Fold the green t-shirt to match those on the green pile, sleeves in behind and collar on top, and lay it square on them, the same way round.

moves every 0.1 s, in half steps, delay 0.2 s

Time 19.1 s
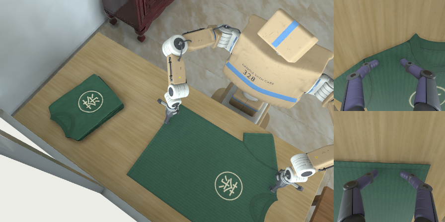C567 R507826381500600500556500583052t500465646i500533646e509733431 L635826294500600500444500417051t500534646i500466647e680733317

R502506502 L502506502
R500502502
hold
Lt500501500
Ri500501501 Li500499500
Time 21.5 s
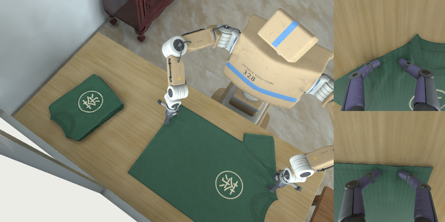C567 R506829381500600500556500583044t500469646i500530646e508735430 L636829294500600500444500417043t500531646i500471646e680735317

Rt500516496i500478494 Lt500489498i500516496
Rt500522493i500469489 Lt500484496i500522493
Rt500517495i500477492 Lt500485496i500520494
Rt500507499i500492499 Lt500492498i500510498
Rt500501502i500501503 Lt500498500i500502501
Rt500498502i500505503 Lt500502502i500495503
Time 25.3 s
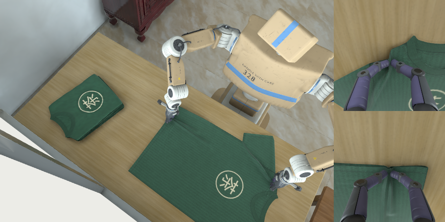C567 R507829381500600500556500583004t500488645i500509645e508735430 L635829294500600500444500417001t500510644i500493643e680735317

Rt500521489i500471482
Lt500480490
hold
hold
Li500528483
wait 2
R500494502 L500492502
R500486502 L500486502
R500478500 L500478500
R502474500 L502474500
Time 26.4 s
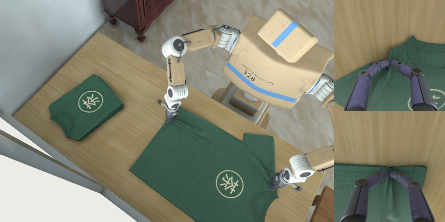C567 R506828381500600500556500583001t500490644i500507645e508735430 L635828294500600500444500417000t500510644i500493644e680735317

R500472500 L500472500
R500470500 L500470500
R500470500 L500470500
R500470502 L500470500
R498470502 L500470500
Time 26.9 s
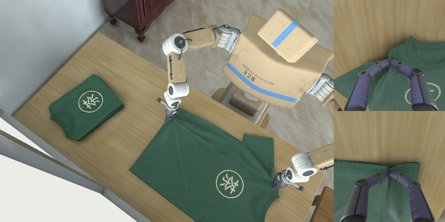C567 R506822380500600500556500583001t500490644i500507645e509731431 L635822294500600500444500417000t500510644i500493644e680732318

R500472500 L502472500
R500476500 L502478500
R500482502 L500482500
hold
R502496502
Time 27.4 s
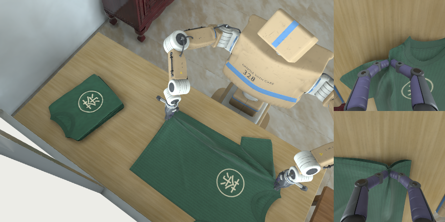C567 R506815380500600500556500583001t500490644i500507645e510728432 L635815293500600500444500417000t500510644i500493644e680728319

hold
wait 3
L502496502
R502490502e502498494 L502490502e496498500
R502478502e500494496 L502478502e496492498
R500466502e498486496 L502466502e496484498
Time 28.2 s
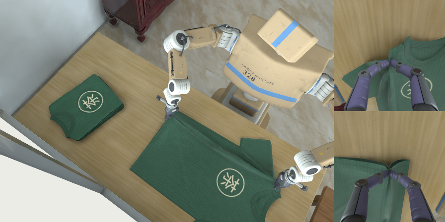C567 R506815380500600500556500583001t500490644i500507645e510727432 L635815293500600500444500417000t500510644i500493644e680728319

R500458502e500476496 L502456502e496476498
R502448502e502468496 L500448502498500500500e496470500
R502446504e502468496 L502446504e494468500
R502450502e502468494 L502452502e494468500
R502454502e502466494 L502454502e492466500
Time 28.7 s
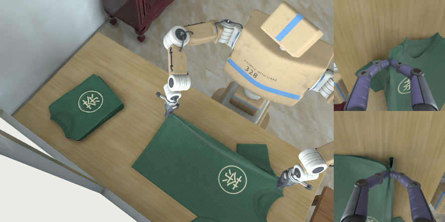C567 R506804380500600500556500583001t500490644i500507645e510721432 L635804293500600500444500417000t500510644i500493644e681722319

R502454502e502464494 L502454502e492464500
R502452502e502464494 L502452504e492464502
R502454502e502466494 L502452502e492464502
R502454502e502466494 L502454502t500480489e492466500
R502454502e502464494 L500454504e492466500
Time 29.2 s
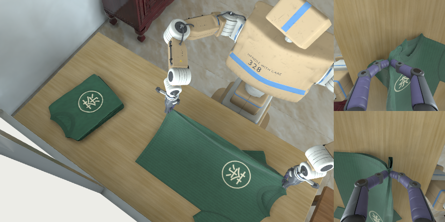C567 R506791380500600500556500583001t500490644i500507645e510711432 L635791293500600500444500417000t500510644i500493644e681712319

R502452504e502462494 L502452504e492462500
R502454504e502464494 L502452502e492464500
R500452502e502464494 L502452502e490464500
R502454502e504464492 L502454504e490462502
R502458504e504464494 L502460504e492464502
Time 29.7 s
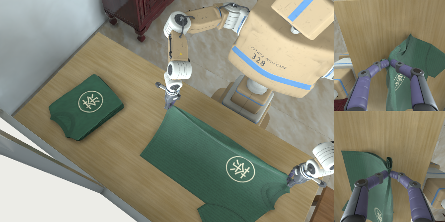C567 R506780380500600500556500583001t500490644i500507645e510701432 L635779293500600500444500417000t500510644i500493644e681702319

R502470504e502470494 L502470502e492470500
R502482502e502482492 L502482502e492482500
hold
hold
hold
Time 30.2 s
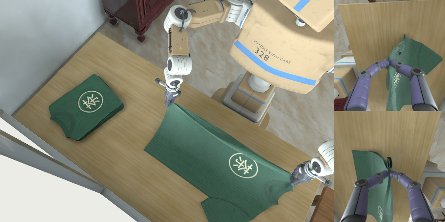C567 R506772380500600500556500583001t500490644i500507645e510693432 L635772293500600500444500417000t500510644i500493644e680693319

hold
R502496504
hold
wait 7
R500492500498500502500 L500494500
R496488498496500502500 L498488496498500502500
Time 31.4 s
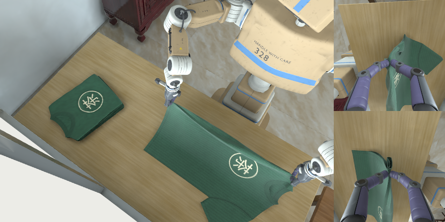C567 R505772380500600500556500583001t500490644i500507645e510693432 L635772293500600500444500417000t500510644i500493644e680693319

R494484494496500502500e506486496 L496484492496500504500e494486506
R492484490494500504500e510482494 L494482490494500504500e494482506
R488482488492500506500e508482494 L492482486492500506500e492484506
R486482484492500506500e506488496 L491482482492500506500e492486506
R485484482490500506500e504494496 L489486480492500506500
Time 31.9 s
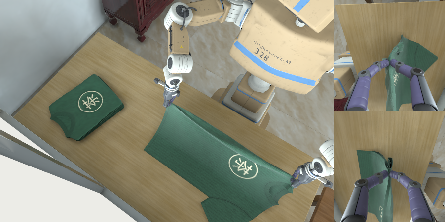C567 R504770377497600496555505583001t500490644i500507645e511690432 L633769290498600496444496417000t500510644i500493644e680690320

R483488477490500508500 L485490476490500508500
R481494475490502508500 L483494473488500508500
R481500473490500508500 L483498471490500508500
R483506475490500506500 L483504475490500506500
R489512482490500506500 L487510482490500506500
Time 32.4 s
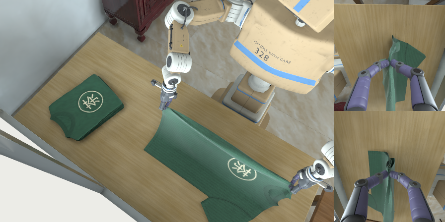C567 R498767371491599488555515582001t500490644i500507645e511688432 L629767283492599488445485418000t500510644i500493644e680689320

R498518496 L496518496
R508522512 L508522510
R513524520 L513524520
R515524524 L517524525
R517520529 L519522527
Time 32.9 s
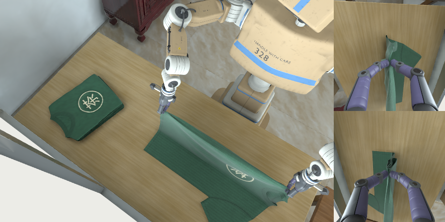C567 R497772368488598483554521581001t500490644i500507644e510691433 L627772280489598483445479419000t500510644i500493644e680692319

R519516529498500500500 L519516529498500502500
R521514531498500502500 L519512531
R521512531 L521512531
R519512529 L519512529
R517514527498500500500 L519514529498500502500
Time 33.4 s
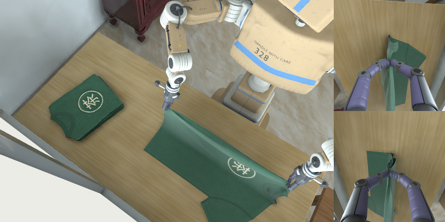C567 R502778375487597482554522581001t500490644i500507644e506694439 L632778287488598482446478419000t500510644i500493644e688694318

R517516527 L517516527
R517518527498500502500 L517518527498500502500
R515520524498500502500 L517520525
R515520524 L517520525498500502500
R517522525498500500500 L517522523
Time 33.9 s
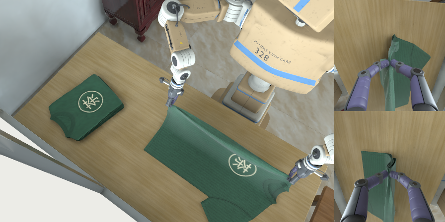C567 R506783382486597480554524581001t500490644i500507644e503697444 L636783294486597480446476419000t500510644i500493644e695697318

R515522524498500502500 L515522522498500502500
R513522522498500502500 L515522522
R515524522498500502500 L515524524498500500500
R515524524496500502500 L515524522498500502500
R515524524 L515524522498500502500
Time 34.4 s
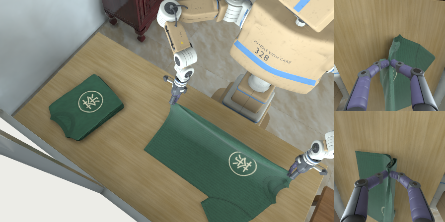C567 R510790388485597478554526580001t500490644i500507644e502701448 L640790300485596478446474420000t500510644i500493644e700701318

R515524522e498510504 L515524522498500502500
R513524522498500502500 L513524522498500502500
R513524522 L515526522498500502500
R515526522498500502500 L515524522
R515524522 L515524522498500502500
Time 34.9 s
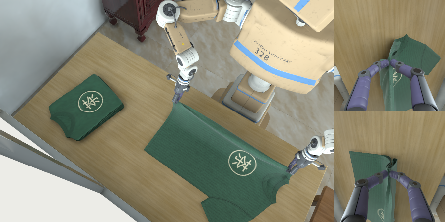C567 R513797393484596476553529580001t500490644i500507644e500705451 L644797305484596476447471420000t500510644i500493644e703706318

R515524522496500500500 L515524520496500502500e504510500
R515524522496500502500 L515524522e504514498
R513524522 L513522524496500502500e504516500
R515524522496500502500 L515524522
R515524522496500502500 L515526522498500502500
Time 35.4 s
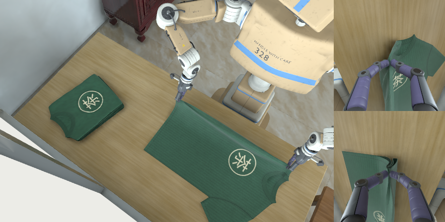C567 R517804399482595474553531579001t500490644i500507644e500710453 L648804311483595474447469421000t500510644i500493644e705710318

R515524522496500502500 L513524520496500504500
R513526522496500502500 L515526520
R513526522496500502500 L515526522496500502500
R513524522498500502500 L513524522496500502500
R515524522498500502500 L515524522
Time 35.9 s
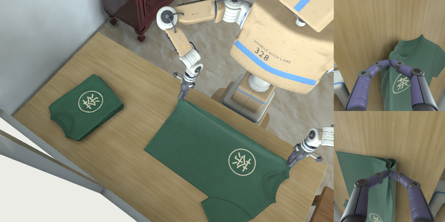C567 R521812404481594471552535578001t500490644i500507644e499716455 L651812316481594471448465422000t500510644i500493644e708715319

R515524522496500504500 L517526523498500504500
R515522522 L515522522496502504500
R515522524496500502500 L515522524
R515522522496500502500 L515520524496500502500
R515520522496500502500 L515520524496500504500e528528517
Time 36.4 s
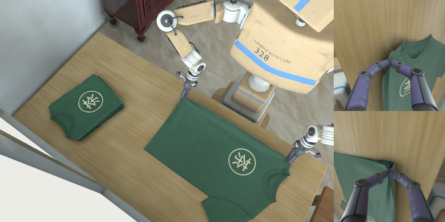C567 R525819410478593469551538577001t500490644i500507644e500723458 L655819322479593468448462423000t500510644i500493644e712722321

R517516525496500502500e503528532 L517518525e531528521
R517514527 L517514525498500502500
R517514527498500502500 L517512527498500502500
R515510524 L515510524498500502500
R515508520496500500500 L513508522
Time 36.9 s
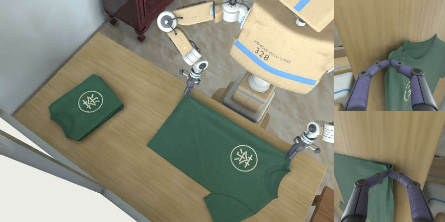C567 R529824416477591467551541576001t500490644i500507644e501729465 L659824328477591466449459424000t500510644i500493644e718728325

R513506518 L513506518498500502500
R510502514 L512504514
R506500510 L508502510
Re504506512 L504500506
hold
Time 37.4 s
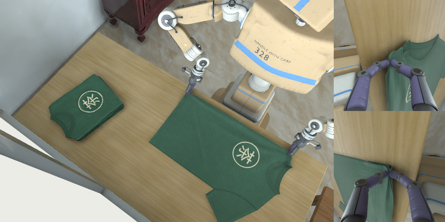C567 R532827420477591465551542575001t500490644i500507644e502733471 L662827333477591465449458425000t500510644i500493644e723731328

R502498502
hold
R502498502500500502500
R500498502
hold
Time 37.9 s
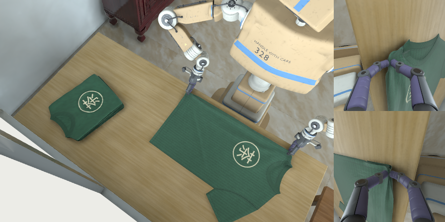C567 R532827421476591465551542575001t500490644i500507644e502734473 L662827333476591465449458425000t500510644i500493644e723732329

hold
R498492496 L498492498
R494486490500500498500 L492486492
R490480484 L488480484502500498500
R485474478502500498500 L485474476
R479468471504500498500 L481468469502500498500
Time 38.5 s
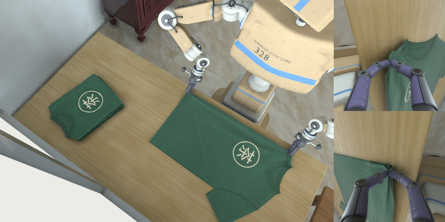C567 R531826419476591465551542575001t500490644i500507644e502733472 L662826332476591465449458425000t500510644i500493644e723731328

R477466469506500498500 L481466467504500496500
R477464469506500498500 L481462467504500496500
R477460469504500498500 L479460467504500496500
R477460469504500498500 L479460467504500496500
R479460467506500498500i500471482 L479460467504498496500
